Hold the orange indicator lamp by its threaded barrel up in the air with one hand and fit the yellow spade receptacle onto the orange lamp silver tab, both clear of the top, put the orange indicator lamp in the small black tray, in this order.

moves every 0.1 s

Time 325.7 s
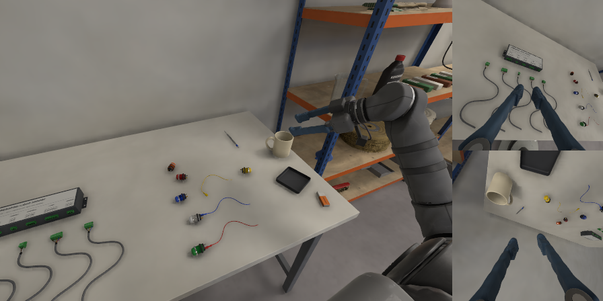C539 R555590392438556555455532417044e618609298 L362596284495568573587468536019e369595165

R487509513508493485500 L515508544494497497500
R488508511507494486500 L515508539494498497500
R489507511506494487500 L515507535495498497500
R490506510505494488500 L515507533495498498500
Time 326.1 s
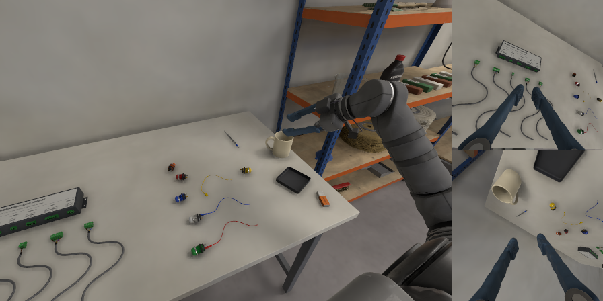C539 R551593396443561555467544417044e620602301 L367599297495574567585468541019e359582177

R489507511505493488500 L519507535495498497500
R487509514506491485500 L527510542493497497500
R484511517507489482500 L537511548491497496500
R482512518508488479500 L546512550490496497500
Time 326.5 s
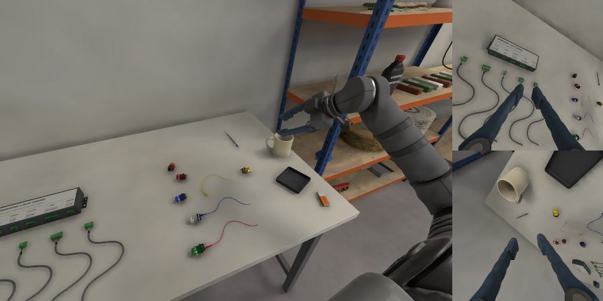C539 R547595400449567554483553417044e622594306 L375602309496579562583468546019e357587197

R481512518508487479500e498464525 L553512548490496497500
R482512518507487478500e493469527 L557512544490496497500e506490580
R483512519507486479500 L559513540490496497500e507477574
R483512519506486479500 L560513537490496497500e508468569
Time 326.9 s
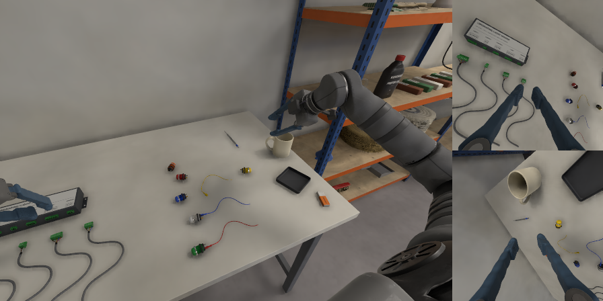C539 R541599406458574553508561421044e620584315 L392606324496585552580471553019e358586223

R482512519505485479500 L560514535490496497500e514468567
R481512519505485479500 L561514535490496497500e519470567
R480512519504485479500 L561514535490496496500e525472567
R480512519504484479500 L561514535490496496500e531475565
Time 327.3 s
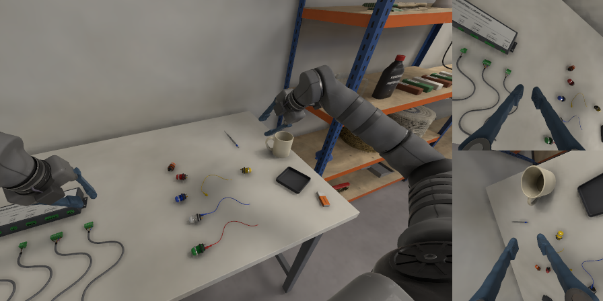C539 R535603412467580550534560428044e612582324 L411610335497591542576475560019e364576245

R481511519503484479500 L561514535490496497500
R481511519502483479500 L561514535490496497500e543485562
R481511519502483479500 L562514535490496497500e548484559
R481512519501483479500e467486525 L562514535490496497500
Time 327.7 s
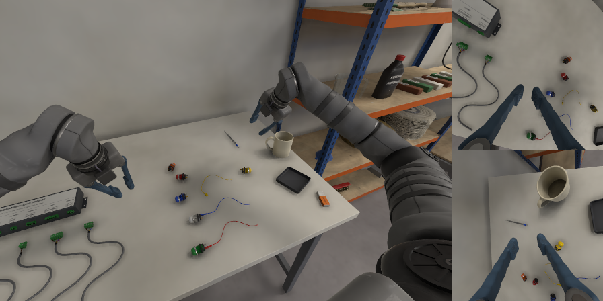C539 R529607418477585547559551437044e601581333 L430615346498595531573480566019e376570265

R481512518500483479500e468482524 L562514535490496498500
R481512518500483480500e468476523 L562514534491496498500
R481511518499482480500e468474522 L562515533491496498500
R481511519499482481500e466472521 L562516533491495498500
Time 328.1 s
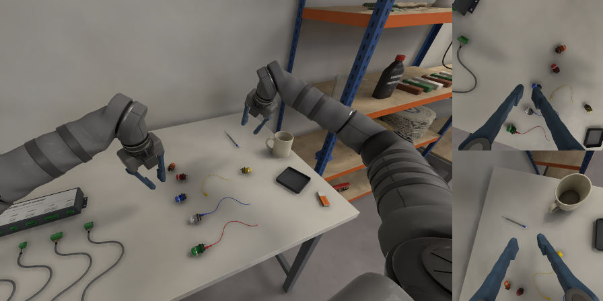C539 R523611423488589544580535451044e591575341 L449619357499598520569487571019e396568281

R481511519498482481500e464470520 L562519531490495498500
R482511519497482481500e461470518 L562523528490495498500
R482511519497482481500e457470517 L560529524491496498500
R482511519496482481500e454471515 L554535520492496498500
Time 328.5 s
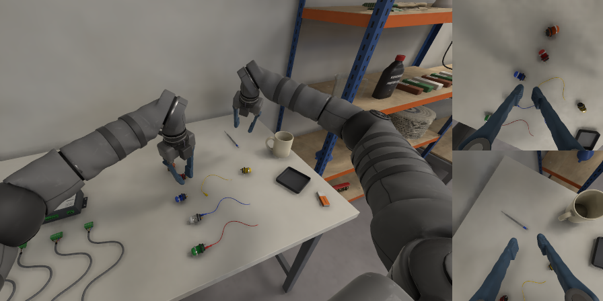C539 R517615429499592540593515467044e578566347 L468626366500600508565494576019e421568292

R484509517496484484500e456475512 L543541515494497499500e568509510
R489505512497489489500e469483507 L527545509
L513542505
L505529502
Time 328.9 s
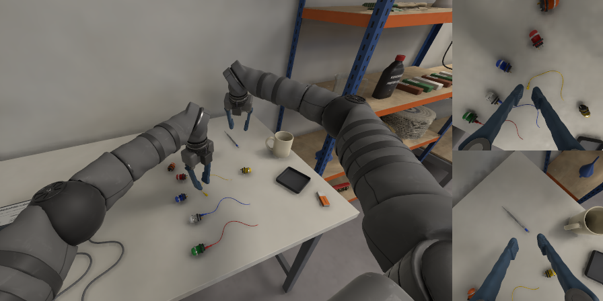C539 R513617434507593536598500481044e567559350 L479639370500600502563498578019e440571295

L502516501
hold
hold
hold
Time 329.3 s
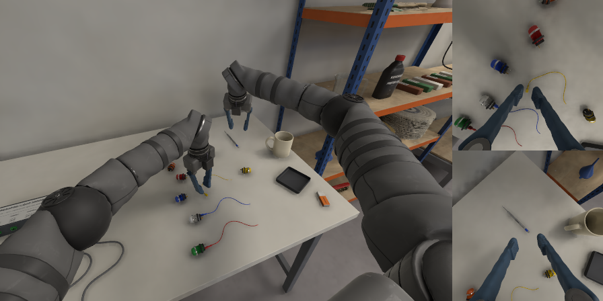C539 R513617434507593536598500481044e566559350 L480643370501600502563498578019e441573295

hold
L500508500500503500500
L501514501500506500500
L501517501499506500500
